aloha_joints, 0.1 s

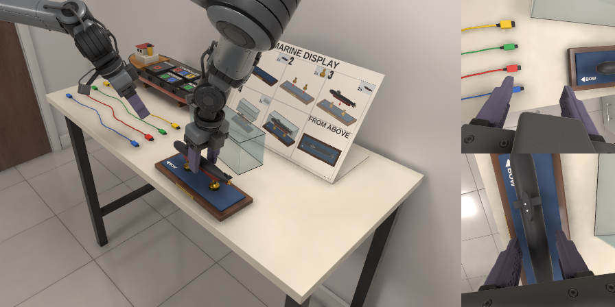R joints 17 68 -61 102 -44 -21 -143, 305 -353 78, 7 17 -98, 92 -38 0, 47. L joints 37 10 -79 89 -45 -55 91, 378 -117 135, 29 -31 -91, -60 -79 8, 66. Torso joints 619. Base. Camera -362 -735 636, 75 34 -57, 43 -90 2
[0.654, 0.179, -1.382, 1.551, -0.779, -0.958, 1.595, 0.70, 0.289, 1.185, -1.061, 1.788, -0.774, -0.360, -2.502, 0.50, 0.619, 0.000, 0.000, 0.000]

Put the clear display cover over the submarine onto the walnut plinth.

[0.654, 0.179, -1.383, 1.550, -0.779, -0.958, 1.594, 0.70, 0.298, 1.221, -1.045, 1.831, -0.798, -0.347, -2.470, 0.93, 0.619, 0.000, 0.000, 0.000]
